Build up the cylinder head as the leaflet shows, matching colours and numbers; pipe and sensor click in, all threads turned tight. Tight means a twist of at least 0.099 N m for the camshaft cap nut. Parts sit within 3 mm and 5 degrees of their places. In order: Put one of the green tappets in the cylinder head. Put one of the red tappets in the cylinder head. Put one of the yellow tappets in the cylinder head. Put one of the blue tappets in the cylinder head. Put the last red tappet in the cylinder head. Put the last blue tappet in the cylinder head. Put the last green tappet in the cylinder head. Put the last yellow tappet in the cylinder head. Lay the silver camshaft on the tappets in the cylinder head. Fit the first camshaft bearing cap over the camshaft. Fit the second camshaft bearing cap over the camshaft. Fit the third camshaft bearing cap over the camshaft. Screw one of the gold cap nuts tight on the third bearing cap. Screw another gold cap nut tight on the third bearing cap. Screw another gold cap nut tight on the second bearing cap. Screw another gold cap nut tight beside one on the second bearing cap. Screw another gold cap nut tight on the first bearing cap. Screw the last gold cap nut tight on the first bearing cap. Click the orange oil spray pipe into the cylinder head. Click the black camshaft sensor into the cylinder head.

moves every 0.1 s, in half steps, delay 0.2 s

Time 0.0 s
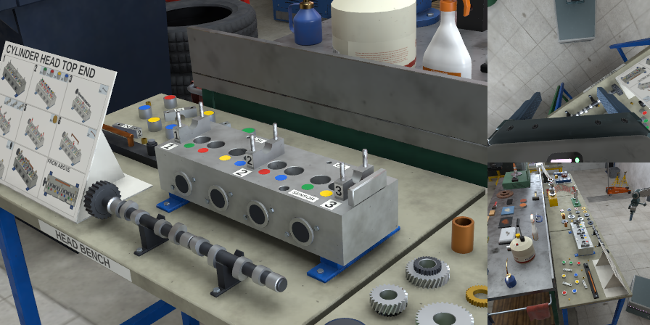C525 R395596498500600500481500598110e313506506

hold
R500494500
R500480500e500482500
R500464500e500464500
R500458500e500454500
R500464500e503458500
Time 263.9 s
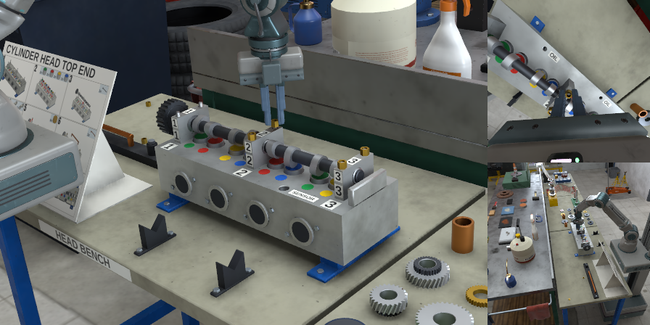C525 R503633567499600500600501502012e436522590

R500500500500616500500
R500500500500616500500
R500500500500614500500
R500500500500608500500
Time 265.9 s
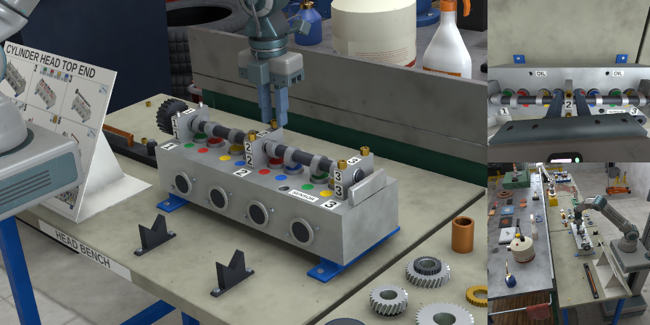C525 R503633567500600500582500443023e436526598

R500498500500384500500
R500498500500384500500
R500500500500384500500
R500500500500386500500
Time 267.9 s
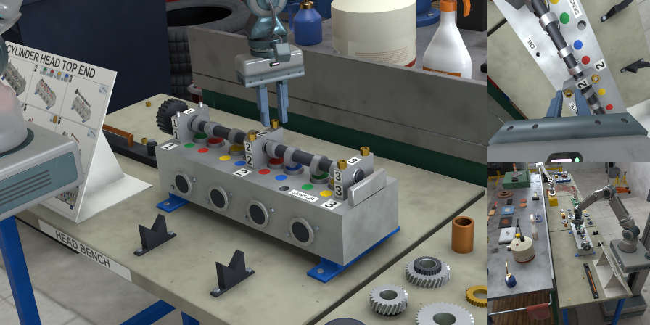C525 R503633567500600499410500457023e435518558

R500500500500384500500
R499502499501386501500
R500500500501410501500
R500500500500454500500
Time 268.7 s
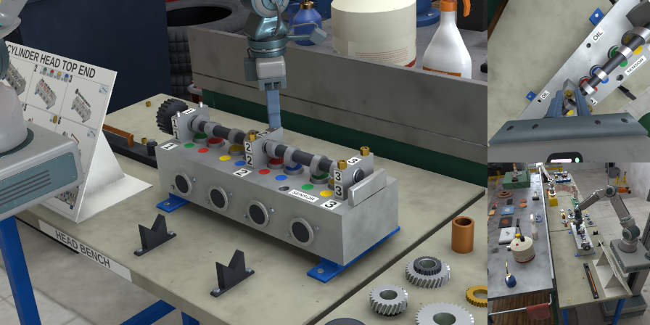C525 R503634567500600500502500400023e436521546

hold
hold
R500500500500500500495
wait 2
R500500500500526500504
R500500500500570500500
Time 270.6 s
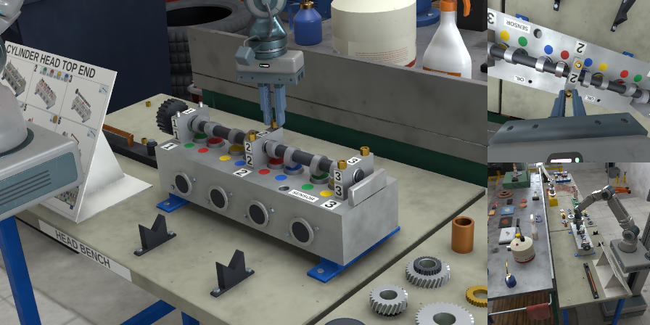C525 R503634567500600500408500540012e435518566

R500498500500616500500
R500498500500616500500
R500498500500616500500
R500498500500614500500
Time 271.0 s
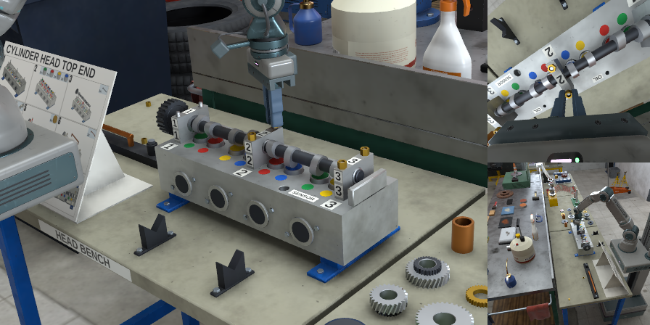C525 R503633567500600500478500598012e435518574

R500498500500614500500
R500500500500616500500
R500500500500616500500
R500500500500616500500
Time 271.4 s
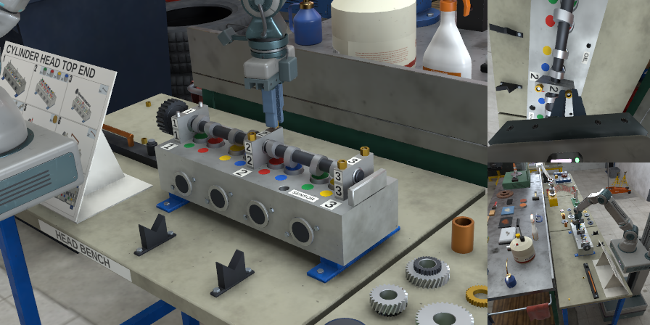C525 R503633567500600499557501582012e435520581

R500500500500616500500
R500500500500616500500
R500500500500614500500
R500500500500614500500
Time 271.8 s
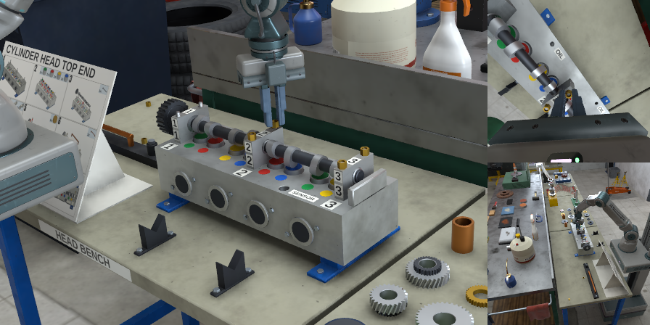C525 R503633567500600500599500512012e436522589

R500500500500616500500
R500500500500616500500
R501500499500616500500e502528545
R501500499500616500500
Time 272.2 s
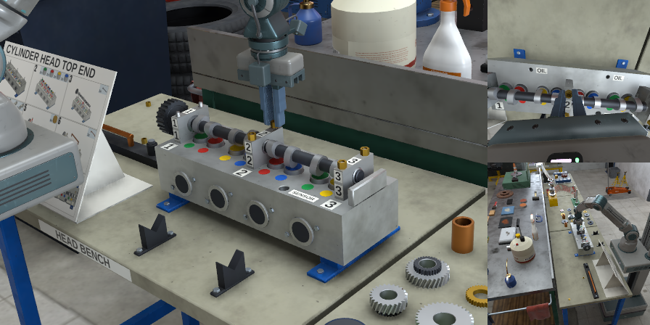C525 R503633567500600500576500434012e436526598

R501500499499590499500
R501500499499546499500
hold
hold
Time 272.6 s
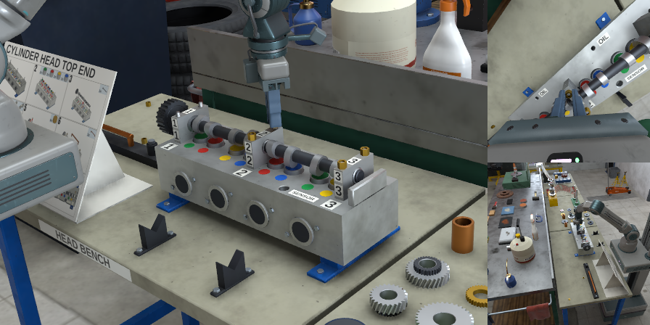C525 R503633567500600500508500400012e437531606

R501500499500500500511
hold
R500500500
hold
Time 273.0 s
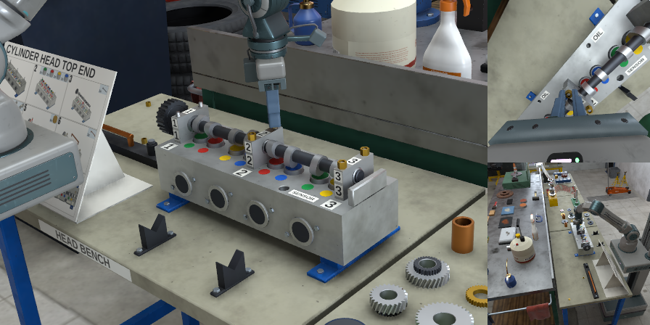C525 R503633567500600500502500400012e437532606

R499500501500490500500
R500500500500452500500
R499500499500412500500
R500498497500390500500
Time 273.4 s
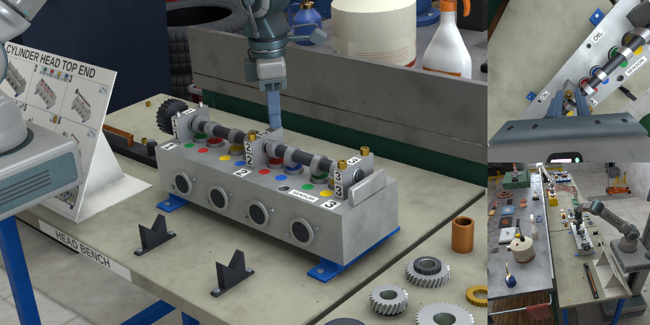C525 R503633567500600500504500400023e437532606

R500500500500384500500
R501500501500384500500
R500500500500384500500
R500498500500384500500
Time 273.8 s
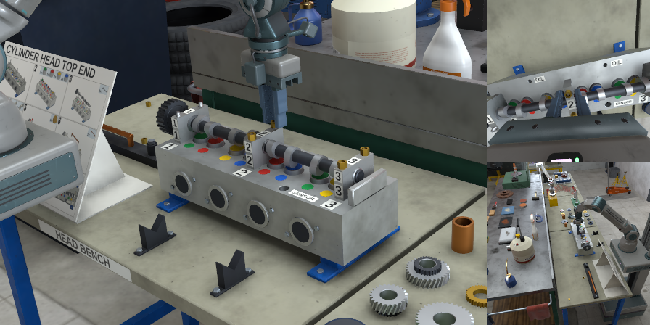C525 R503633567500600500569500427023e436527599

R500498500500384500500
R499500501500384500500
R500500500500384500500
R500500500500384500500
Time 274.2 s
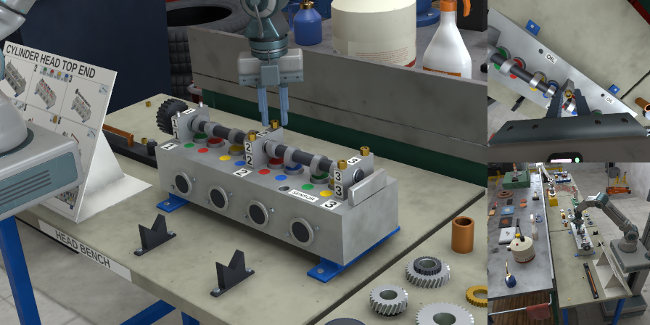C525 R503633567500600500600500503023e436523591

R500500500500386500500
R499500499500386500500
R500498500500384500500
R500500500500384500500
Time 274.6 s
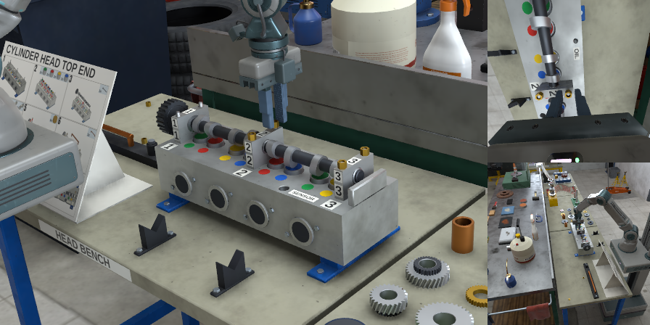C525 R503634567500600499572501569023e436520583

R500500500500384500500
R500500500500384500500
R499500499500384500500
R499500501499386501500
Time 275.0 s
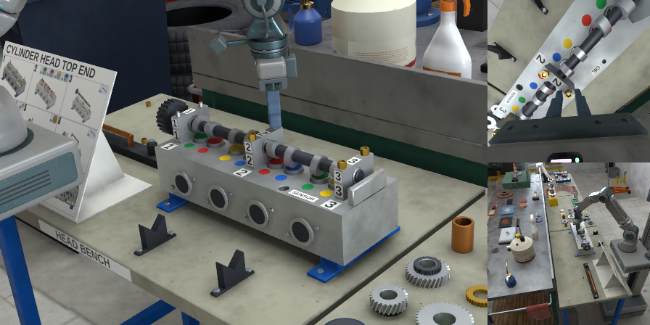C525 R503634567500600499487501599023e436518574

R500500500499386501500
R500500500500384500500
R499500499501384501500
R500500500500384500500
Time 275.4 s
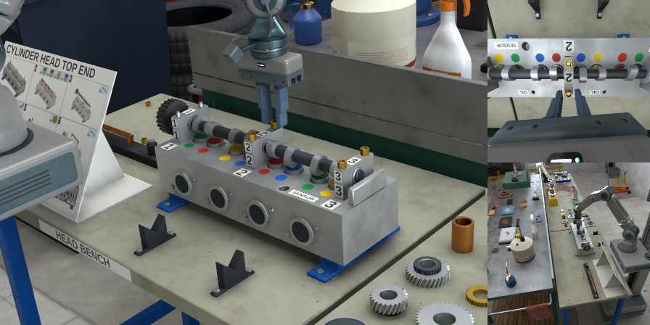C525 R503634567500600499424500565023e436518567

R500500500500386500500
R500500500500386500500
R500500500500384500500
R500500500500384500500
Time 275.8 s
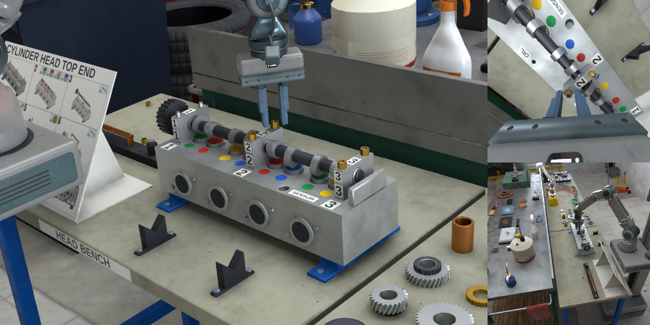C525 R503634567500600499401500487023e436518559

R499500501500384500500
R499500499501384501500
R500500500501392501500
R500500500500432500500
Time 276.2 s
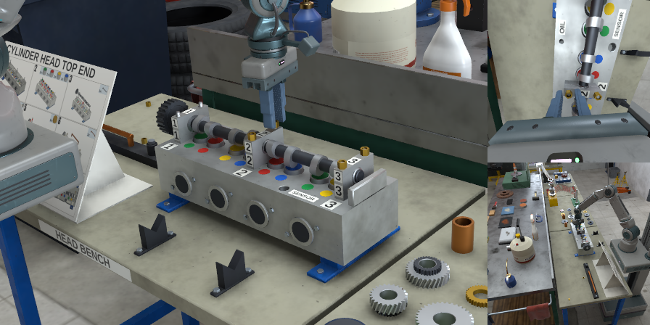C525 R503634567500600499443499418023e436520551

R500500500500474500500
R500500500
hold
R500500500500500500486
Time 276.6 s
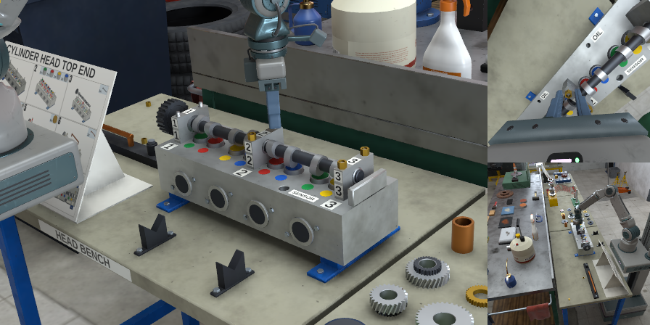C525 R503634567499600500502500400023e436521545

hold
hold
R500500500501502499495
hold
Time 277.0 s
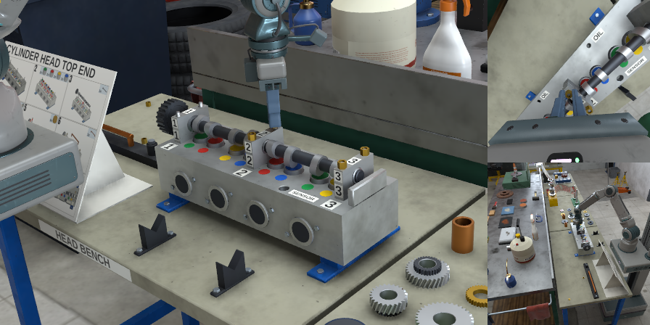C525 R503634567499600500503500400012e437522545

R500500500500500500500
R500500500500506500504
R500500500500546500500
R500500500500590500500
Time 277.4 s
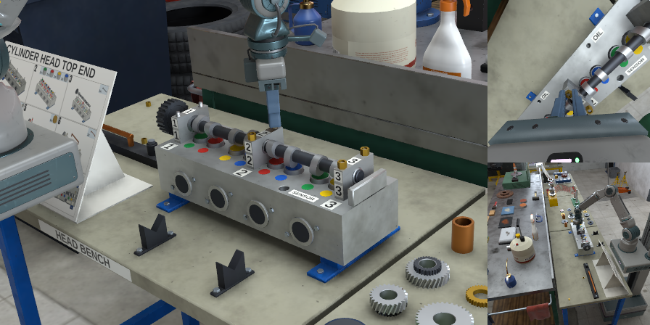C525 R503634567500600500502500400012e436521545

R500500500500612500500
R500500500499614501500
R500500500499616501500
R500500500500616500500
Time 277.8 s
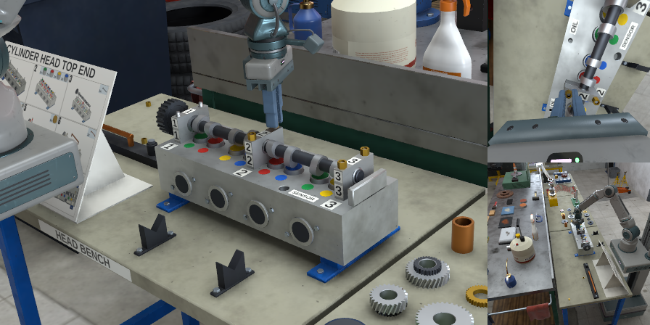C525 R503634567500600500451500413012e436520551

R500500500500616500500
R500500500500616500500
R500500500500616500500
R500500500499614501500
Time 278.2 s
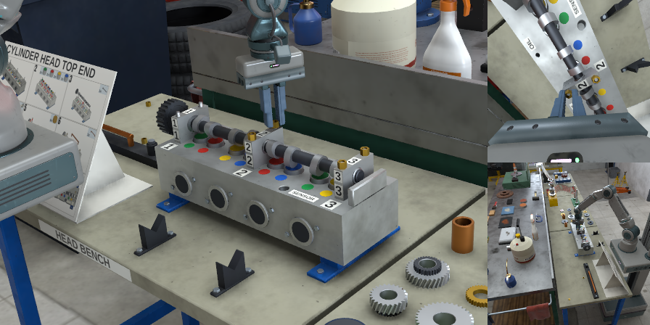C525 R503634567500600500402500478012e436518559

R500500500499614501500
R500500500500616500500
R500500500500616500500
R500500500500616500500
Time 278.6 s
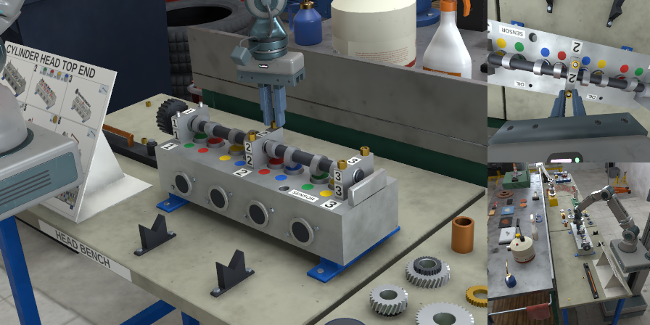C525 R503634567499600500412500548012e436518567

R500500500499616501500
R500500500499616501500
R500500500500614500500
R500500500499614499500
